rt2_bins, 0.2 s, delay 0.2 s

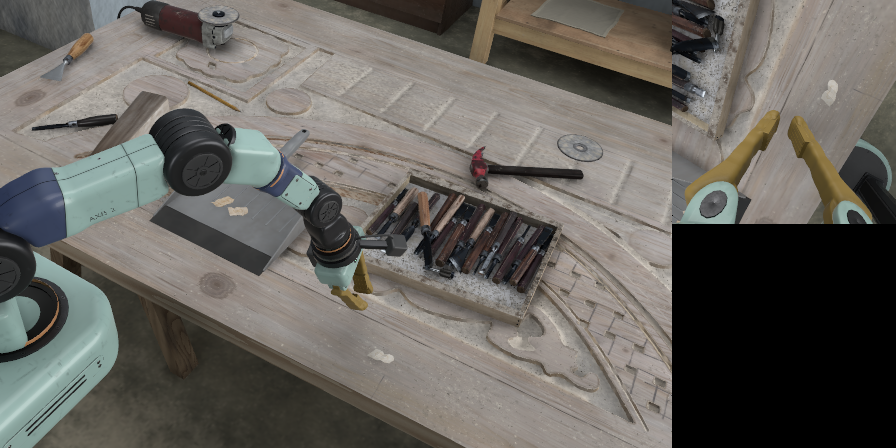R 448 -235 719, 28 -23 -93, -95 -20 -24, 13. Camera -173 -496 1488, 65 33 -68, 50 -86 7

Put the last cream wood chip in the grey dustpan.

0 121 108 118 122 135 121 222
